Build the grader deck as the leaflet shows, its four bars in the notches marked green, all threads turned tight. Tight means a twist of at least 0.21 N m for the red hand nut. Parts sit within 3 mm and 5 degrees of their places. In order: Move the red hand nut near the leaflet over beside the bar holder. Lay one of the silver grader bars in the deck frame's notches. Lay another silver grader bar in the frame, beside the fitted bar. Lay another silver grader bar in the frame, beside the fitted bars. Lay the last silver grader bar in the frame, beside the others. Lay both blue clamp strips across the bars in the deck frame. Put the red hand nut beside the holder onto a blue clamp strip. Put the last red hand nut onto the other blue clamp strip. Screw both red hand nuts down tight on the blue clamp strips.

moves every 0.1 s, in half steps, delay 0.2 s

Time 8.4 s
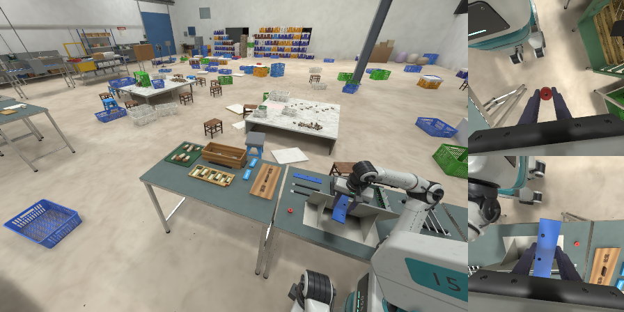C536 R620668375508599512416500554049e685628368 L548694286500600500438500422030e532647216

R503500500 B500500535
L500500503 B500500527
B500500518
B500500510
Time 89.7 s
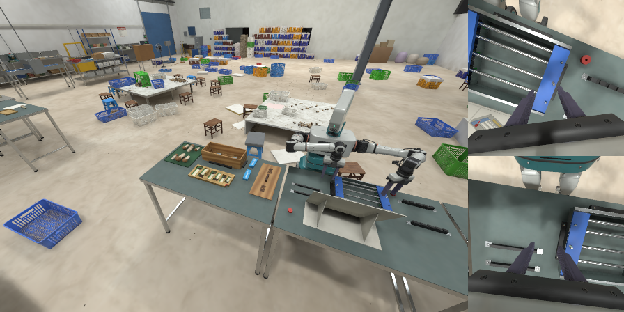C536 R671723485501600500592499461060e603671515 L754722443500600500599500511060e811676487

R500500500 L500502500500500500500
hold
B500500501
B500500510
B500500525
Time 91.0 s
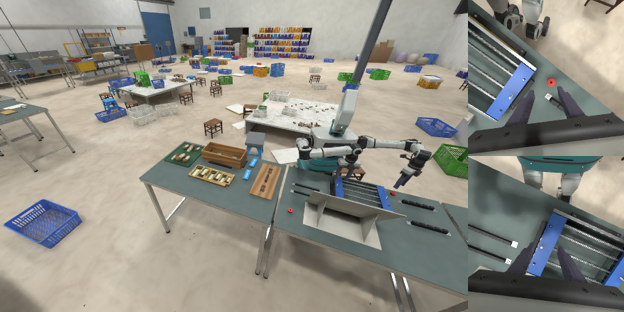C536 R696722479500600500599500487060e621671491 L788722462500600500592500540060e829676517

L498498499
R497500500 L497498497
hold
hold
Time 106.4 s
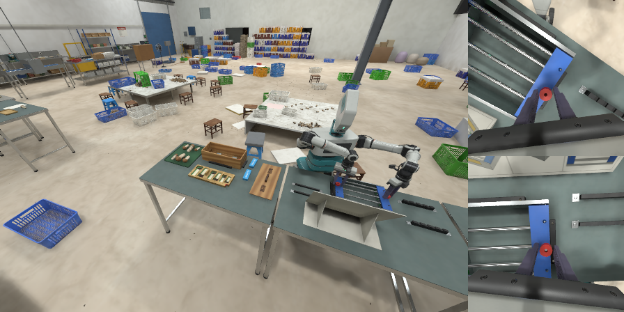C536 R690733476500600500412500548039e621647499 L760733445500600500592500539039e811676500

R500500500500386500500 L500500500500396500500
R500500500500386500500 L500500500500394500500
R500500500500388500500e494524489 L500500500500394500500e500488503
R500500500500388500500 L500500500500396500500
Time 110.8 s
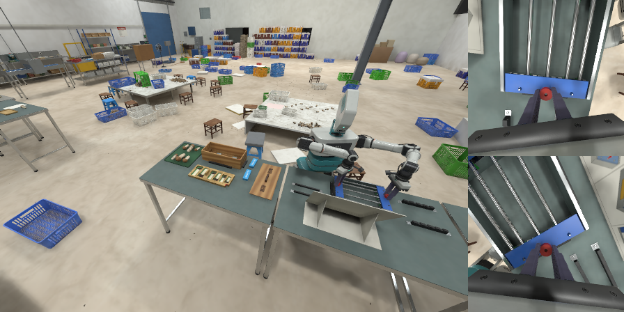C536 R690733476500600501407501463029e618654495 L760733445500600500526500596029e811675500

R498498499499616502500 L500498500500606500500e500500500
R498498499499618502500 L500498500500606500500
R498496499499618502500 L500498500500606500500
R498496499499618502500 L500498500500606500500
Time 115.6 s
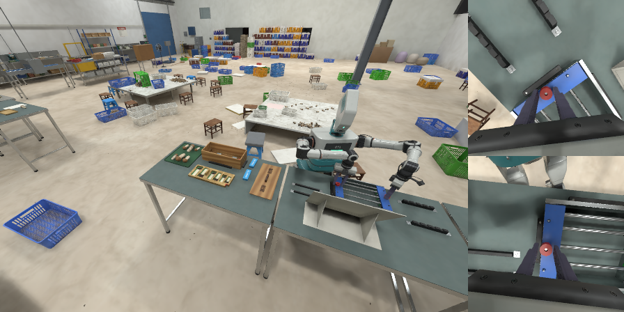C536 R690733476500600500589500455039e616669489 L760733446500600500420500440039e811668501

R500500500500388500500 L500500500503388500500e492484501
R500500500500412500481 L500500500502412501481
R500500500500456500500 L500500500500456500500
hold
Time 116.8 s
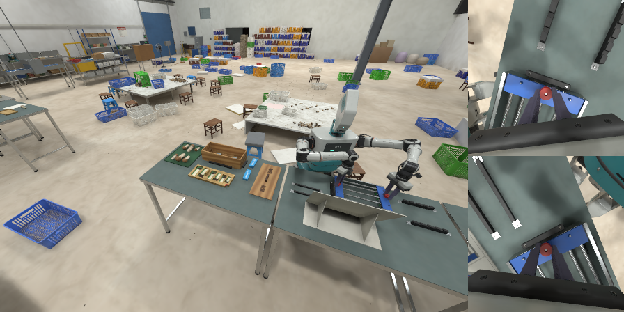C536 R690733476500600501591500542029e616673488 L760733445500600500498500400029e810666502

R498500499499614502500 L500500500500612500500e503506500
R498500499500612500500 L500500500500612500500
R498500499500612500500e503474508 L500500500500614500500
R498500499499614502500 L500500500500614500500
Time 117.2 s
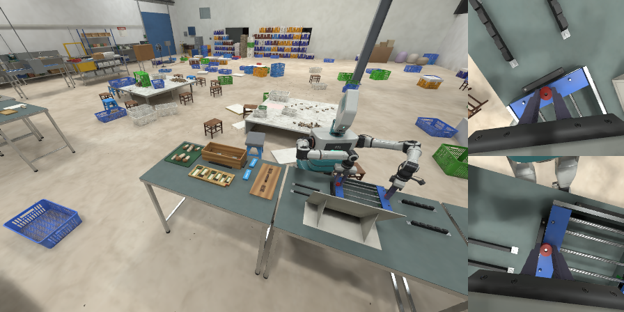C536 R690733476500600500592500460029e616669489 L760733445500600500424500435029e810668501

R498500499499614502500 L500500500500614500500
R498500499500614500500 L500500500500612500500
R498498499500614500500e504472511 L500498500500612500500
R498498499499612502500 L500498500500614500500
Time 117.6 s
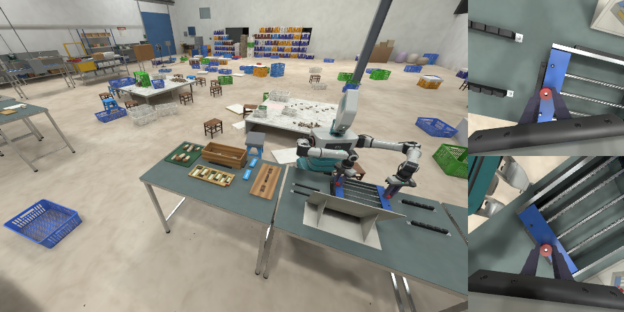C536 R690733476500600500531500405029e616664491 L760733445500600500401500514029e811671501

R498498499499612502500 L500498500500614500500e500502500
R498498499500614500500 L500498500500612500500
R498498499500614500500e507468514 L500498500500612500500
R498498499500614500500 L500498500500614500500
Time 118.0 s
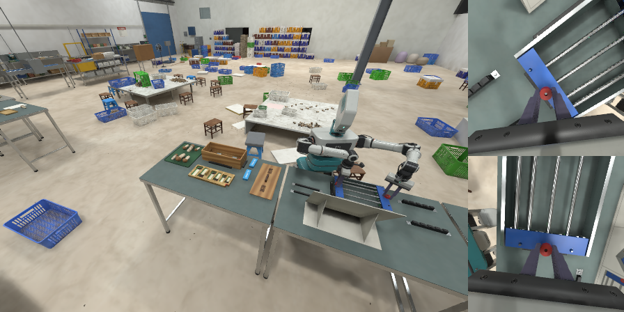C536 R690733476500600500450500414029e617659493 L760733445500600500445500583029e811673500

R500498500500614500500 L500498500500614500500
R500498500500612500500 L500498500500614500500
R500498500500612500500e514466518 L500498500500612500500
R500498500500614500500 L500498500500612500500
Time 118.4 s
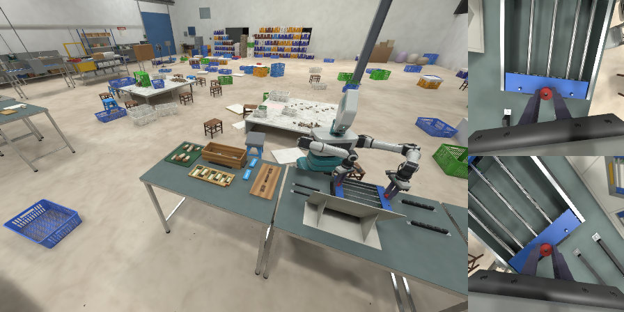C536 R690733476500600500402500481029e619652496 L760733445500600500525500597029e811675500

R500498500500614500500 L500498500500614500500
R500498500500612500500 L500498500500614500500e498500499
R500498500500612500500 L500498500500612500500
R500498500500614500500 L500498500500612500500
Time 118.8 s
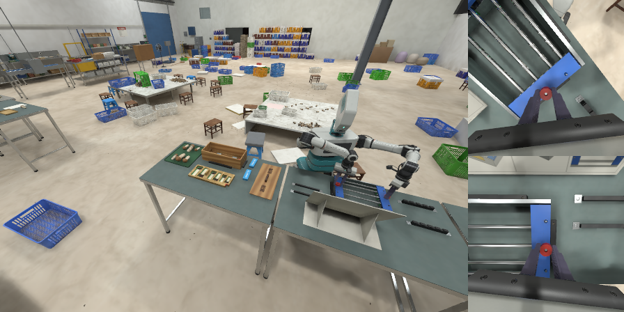C536 R690733476500600500415500553029e621646500 L760733445500600500584500554029e811677499

R500498500500614500500 L500498500500614500500
R500498500500588500500e523468523 L500498500500588500500
R500498500499542502500 L500498500500544500500
hold
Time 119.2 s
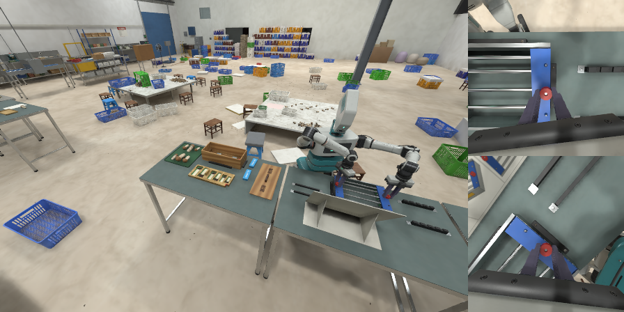C536 R690733476500600500494500600029e625639504 L760733445500600500593500463029e811678499

hold
R500498500500500500500
hold
R500498500500500500510 L500498500500500500510
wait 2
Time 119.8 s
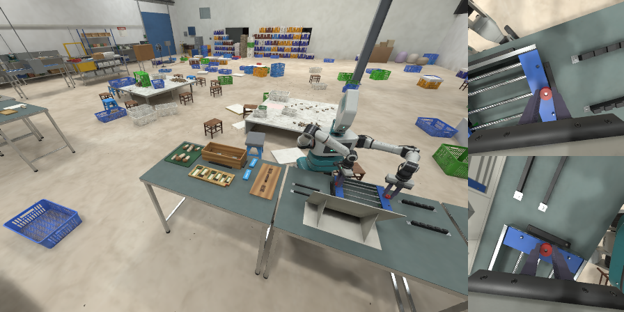C536 R690733476500600500513500599029e627636506 L760733445500600500584500446029e811678499

R500498500
R500500500500474500500 L499500502500474500500
R500500500500430500500 L500500500500430500500
R499500502500398500500 L500500500500398500500e499490502
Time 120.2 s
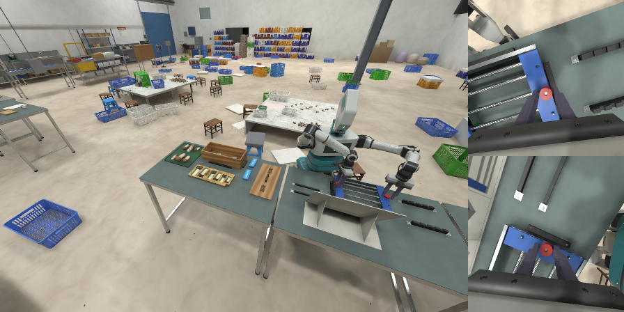C536 R690733476500600500510500599039e627636506 L760733445500600500585500448039e811678499

R500500500500388500500 L500500500502388501500
R500502500500388500500 L499500502502386501500
R498502499500388500500 L500500500500386500500
R500500500500388500500 L500500500500388500500e499488502
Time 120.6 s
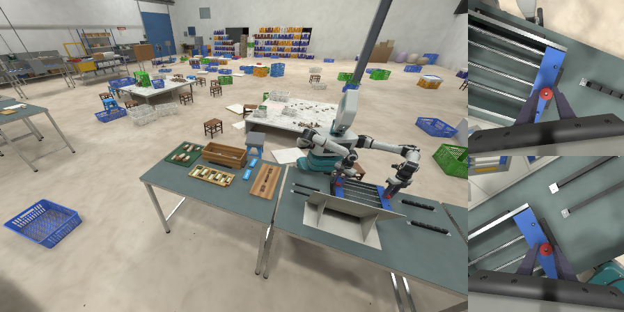C536 R690733476500600500449500586039e623643502 L760733445500600500600500509039e811677499

R500500500500388500500 L500500500500388500500
R500500500500386500500e492526485 L500500500500388500500
R500500500500386500500 L500502500500388500500
R500500500500388500500 L500500500500386500500
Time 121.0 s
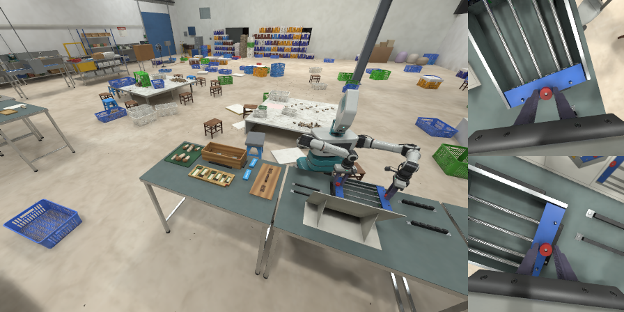C536 R690733476500600500402500519039e619650497 L760733445500600500560500580039e811675500

R500500500500388500500 L500500500500386500500
R500500500500388500500 L500500500500388500500e499490502
R500500500500388500500 L500500500500388500500
R500500500500388500500e497520492 L500498500500386500500
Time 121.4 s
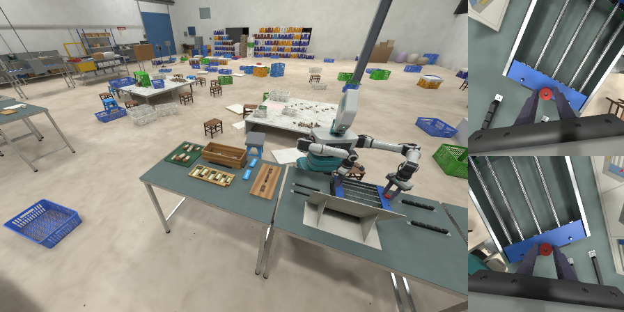C536 R690733476500600500421500439039e617656494 L760733445500600500479500598039e811674500

R500502500500386500500 L500500500500386500500
R500500500500386500500 L500500500500388500500e499488504
R500500500500388500500 L500500500500388500500
R500500500500388500500 L500500500500388500500
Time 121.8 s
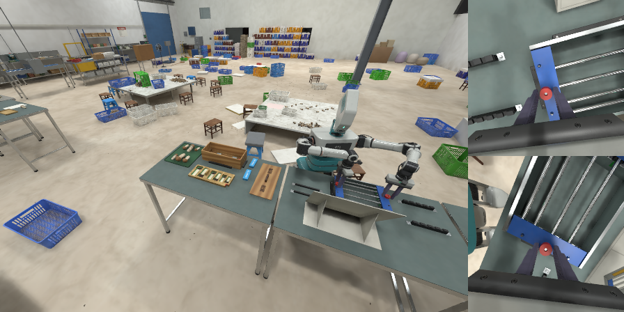C536 R690733476500600500504500400039e616661492 L760733445500600500408500540039e811672500

R500500500499388502500e501516493 L500500500500388500500
R502500501499388502500 L500500500500386500500
R502500501502386501500 L500500500500386500500
R500502500502386501500 L500500500500388500500e498482506
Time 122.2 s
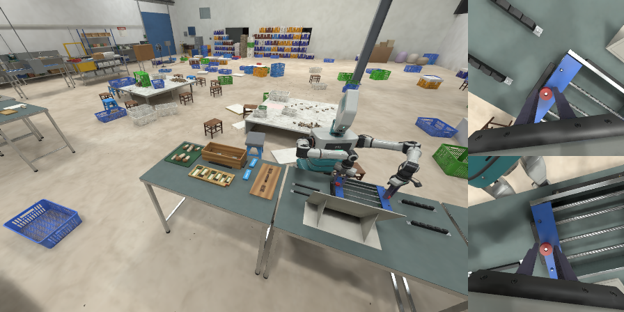C536 R690733476500600500577500436039e616667490 L760733445500600500409500458039e810670501

R500500500500388500500 L500500500500388500500
R500500500500388500500e501514496 L499498502500388500500
R500500500500386500500 L500500500500388500500
R500500500500412500481 L501500498500412500481
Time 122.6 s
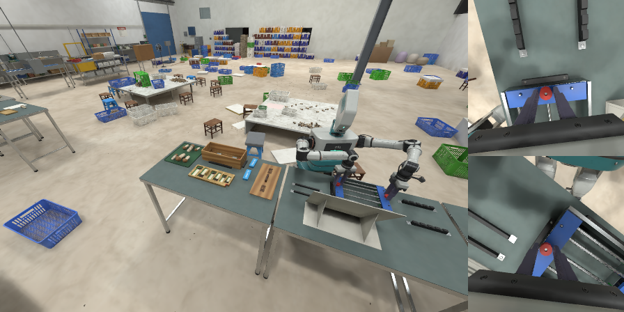C536 R690733476500600500599500515039e616672488 L760733445500600500471500404039e810667502

R500500500499458502500 L500500500501456498500
R500500500
L500500500500500500500
hold
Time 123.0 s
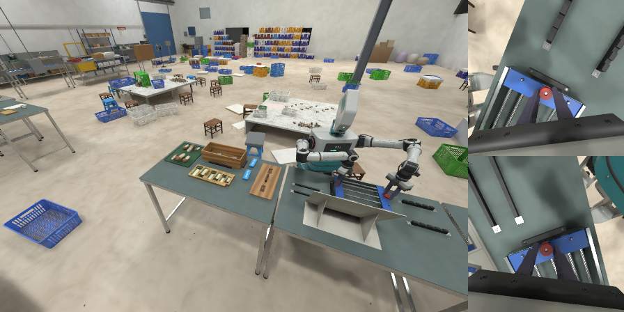C536 R690733476500600500579500562031e616674488 L760733445500600500522500402029e809665502

hold
R500500500500526500500 L500500500500526500500
R500500500500570500500 L500500500500570500500
R500500500500602500500e498480506 L500500500500602500500
R500500500500612500500 L500500500500612500500
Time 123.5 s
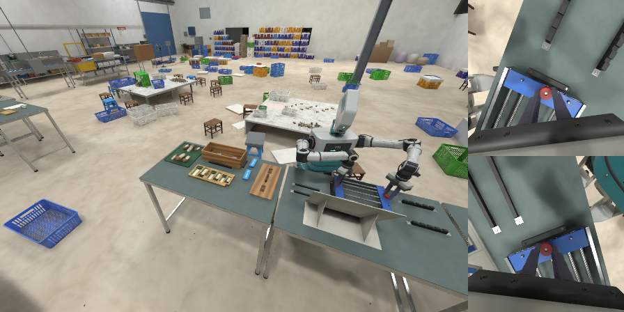C536 R690733476500600500583500555029e616674488 L760733445500600500514500401029e809665502

R500500500500612500500 L500500500500612500500
R500500500500612500500e499478507 L500500500500612500500
R500500500498614499500 L500500500500612500500
R500500500498614499500 L500500500500614500500e501506498
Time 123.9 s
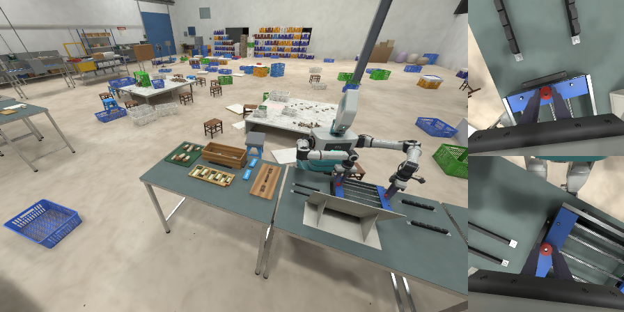C536 R690733476500600500598500479029e616670489 L760733445500600500439500420029e810668501

R500500500498612499500 L500500500500614500500
R500500500498612499500 L500500500500612500500
R500500500498614499500e501474511 L500500500500612500500
R500500500498614499500 L498500499500614500500
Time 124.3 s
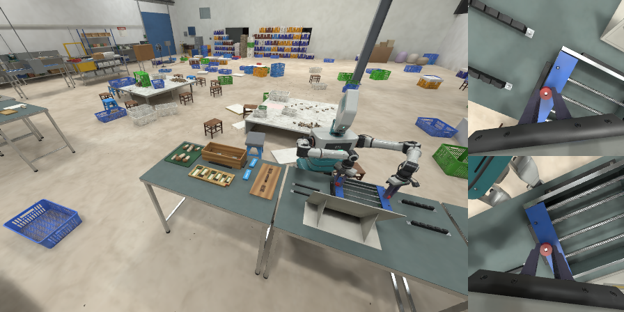C536 R690733476500600500550500413029e616665490 L760733446500600500400500493029e811670501

R500500500498612499500 L498500499500614500500
R500500500498612499500e504472511 L498500499500612500500e498504499
R501500498498614499500 L498500499500612500500
R501500498497614500500 L498500499500614500500
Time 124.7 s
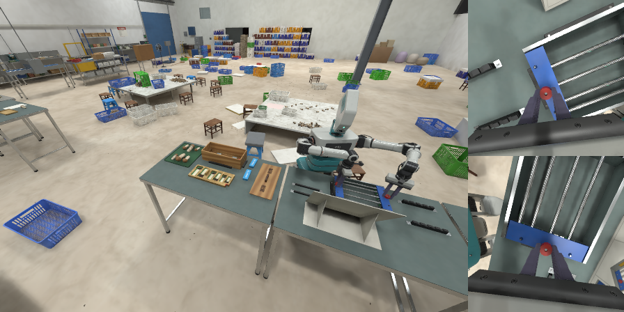C536 R690733476500600501468501405029e617660492 L760733445500600500428500570029e811673500

R500498500497612500500 L498500499500614500500
R498498499497612500500e508468515 L497498500500612500500
R498498499499614502500 L497498500500612500500
R498498499499614502500 L499498502500614500500
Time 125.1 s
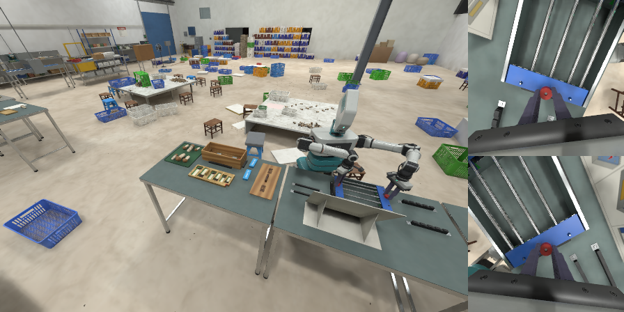C536 R690733476500600501408501461029e618655495 L760733445500600500505500600029e811675500

R498498499499612502500e515466519 L499498502500614500500e500502500
R498498499499612502500 L499498502500614500500
R498498499499614502500 L499498502500614500500
R498498499499614502500 L499498502500612500500
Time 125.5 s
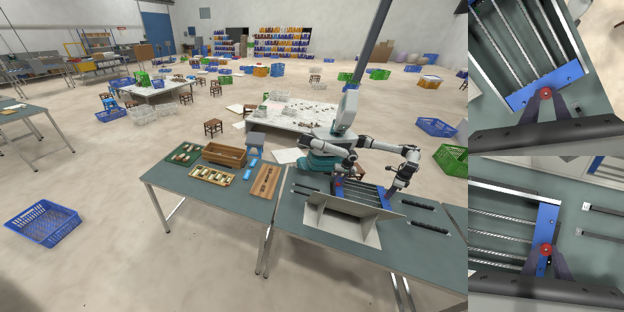C536 R690733476500600500410500543029e620648498 L760733445500600500578500563029e811676499

R498498499500612500500e524462524 L499498502500612500500
R498498499500612500500 L499498502500614500500
R498498499499588502500 L499498502500588500500
R498498499499544502500 L500498500500542500500
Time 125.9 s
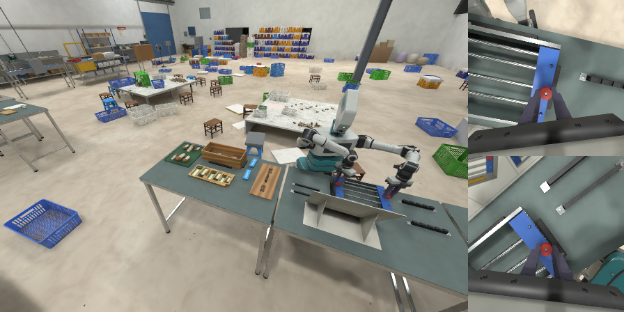C536 R690733476501600500473500596029e624641503 L760733445500600500599500484029e811678499

L500498500500512500500
hold
hold
R498498499500500500510 L500498500500500500510
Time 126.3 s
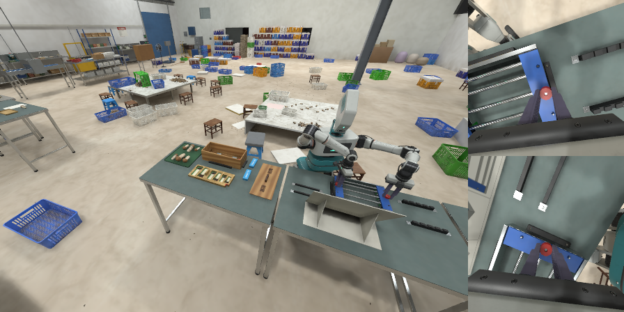C536 R690733476500600500513500599029e627637505 L760733445500600500584500446029e811679499

hold
hold
hold
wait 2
R500500503502472501500 L502500501500474500500e503490505
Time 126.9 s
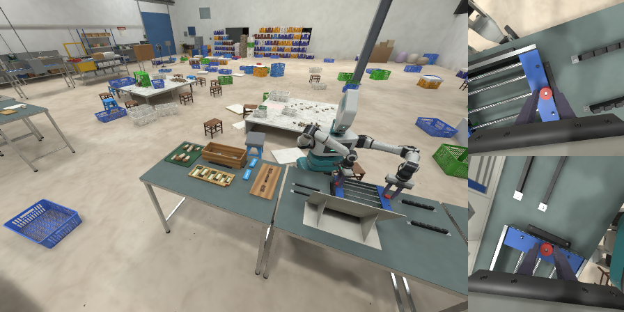C536 R690733476501600500514500599039e627637506 L760733445500600500584500446039e811679499

R500500503502426501500 L499500502500426500500
R500500500500394500500 L499500502500394500500
R500500497500386500500 L500502500500386500500
R500500500500384500500 L501500498500384500500
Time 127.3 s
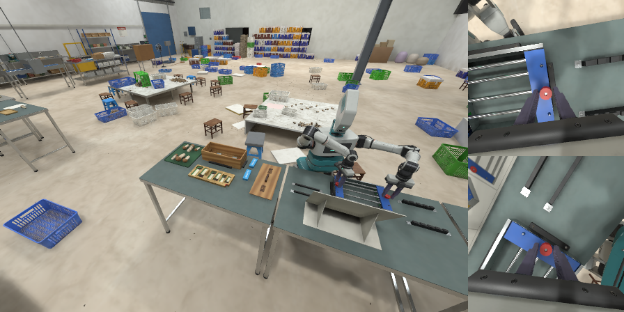C536 R690733476500600501488499599039e625639504 L760733445500600500595500469039e811677499

R500500500500384500500 L500500500500382500500
R500502500500384500500e486528482 L500500500500384500500e500488503
R500502500500384500500 L500500500500384500500
R500500500500384500500 L500498500500384500500
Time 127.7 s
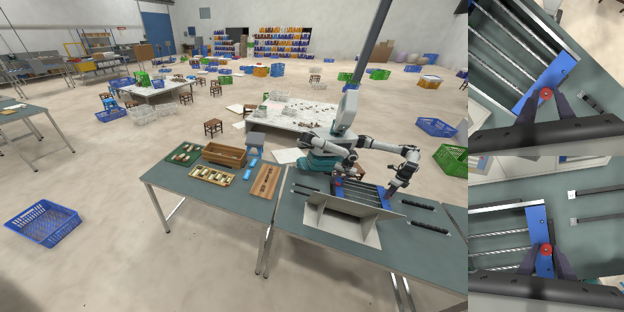C536 R690733476500600500417500555039e621647499 L760733445500600500585500552039e811677499

R500500500500384500500 L500500500500384500500
R500500500500384500500 L500500500499384502500
R500500500500384500500e494524489 L500500500499382502500e502488504
R500500500500384500500 L500500500500382500500
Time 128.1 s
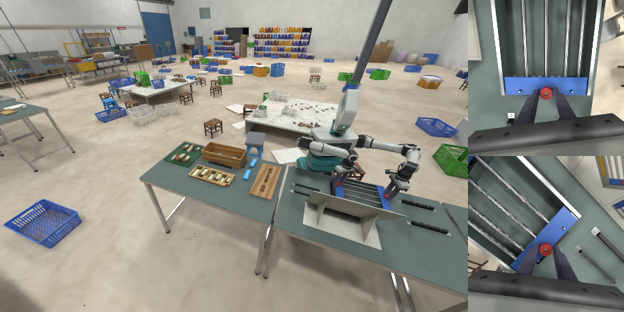C536 R690733476500600500404500472039e618654495 L760733445500600500515500599039e811675499

R500500500500384500500 L500500500500384500500
R500500500500384500500 L500500500500384500500
R500500500502384501500e497522492 L500500500500384500500e499488504
R500500500502382501500 L500500500500384500500
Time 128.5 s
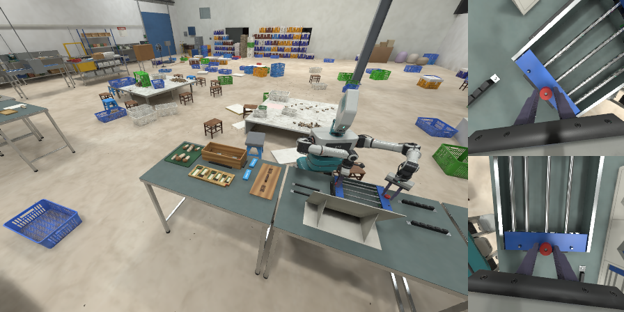C536 R690733476500600500460500408039e617660492 L760733445500600500434500575039e811673500

R502500501500382500500 L500500500500384500500
R500500500500410500481 L500500500500410500481
R500502500500456500500 L500500500500456500500
L500500500500488500500
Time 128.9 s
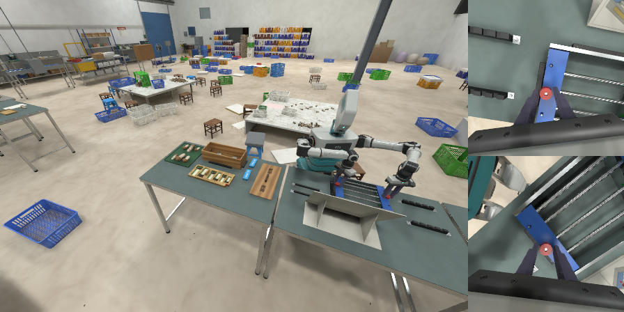C536 R690733476500600500545500411039e616665490 L760733445500600500400500498039e811671501

hold
hold
hold
R500500500500522500500 L500500500500526500500
R500500500500558500500e503482505 L500500500500568500500
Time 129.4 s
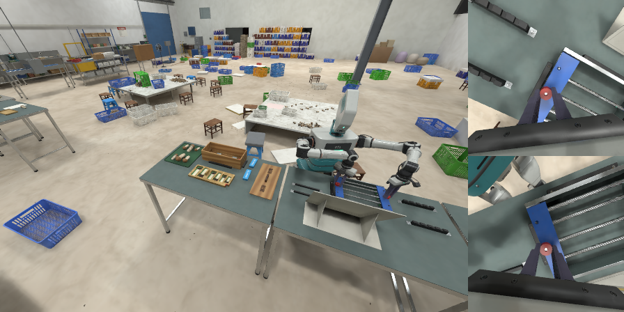C536 R690733476500600500561500421029e616667490 L760733445500600500402500478029e811670501

R500500500500584500500 L500500500500598500500
R500500500500592500500 L500500500500608500500e502502501
R500500500500592500500 L500500500500610500500
R500500500500592500500 L500500500500610500500
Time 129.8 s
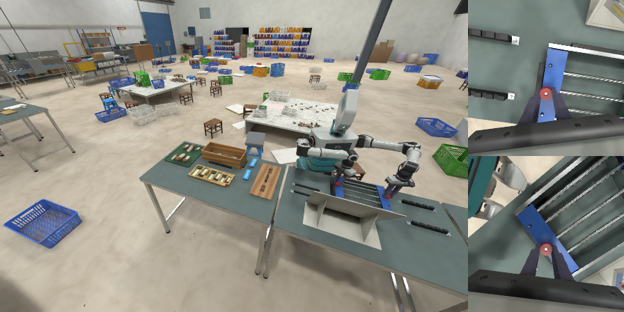C536 R690733476500600500528500404029e616664491 L760733445500600500402500521029e811672500

R501500498500592500500e503476508 L500500500500610500500
R501500498500592500500 L500500500500610500500
R501500498500592500500 L500500500500610500500
R501500498500592500500 L500500500500610500500
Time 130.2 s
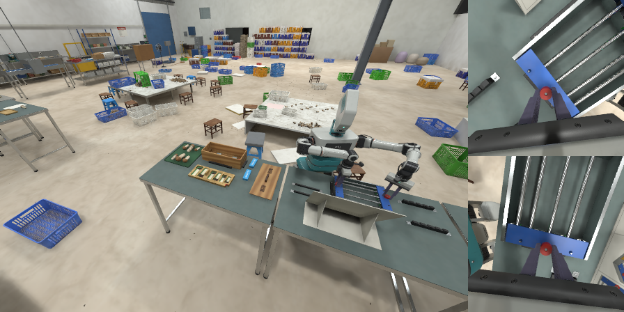C536 R690733476500600500461500408029e617660492 L760733445500600500449500586029e811673500

R501500498498594499500e505474512 L500500500500610500500
R500500497498594499500 L500498500500610500500
R500500497500592500500 L500498500500610500500
R500500497500592500500 L500498500500610500500e500502500
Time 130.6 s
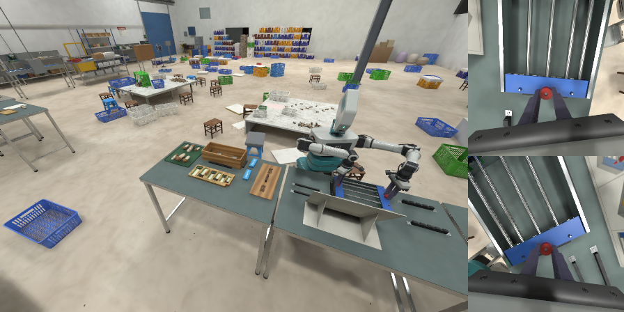C536 R690733476500600500411500454029e618655494 L760733445500600500528500596029e811675500

R500500497498592499500 L500498500500610500500
R500500497498592499500e510470516 L500498500500610500500
R498500499500592500500 L500498500500610500500
R498498499499594502500 L500498500500610500500
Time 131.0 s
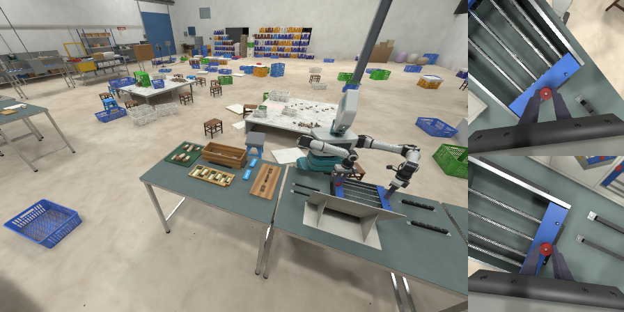C536 R690733476500600501402500522029e619651497 L760733445500600500589500545029e811677499

R498498499499574502500 L500498500500586500500
R498498499500536500500 L500498500500544500500
R498498499500512500500
hold
